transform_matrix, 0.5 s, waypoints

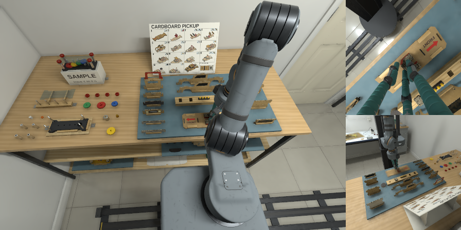R 434 -75 65, -1 12 -99, 1 99 12, 25. Base. Camera 10 165 775, 54 -3 -84, -6 -100 0
matrix: -1.000 0.007 -0.008 0.434 0.006 0.993 0.118 -0.075 0.009 0.118 -0.993 0.065; gripper: 0.025
base: 0.000 0.000 0.000

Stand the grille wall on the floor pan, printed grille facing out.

matrix: -0.999 -0.032 -0.011 0.437 -0.033 0.993 0.112 -0.069 0.007 0.113 -0.994 0.093; gripper: 0.028
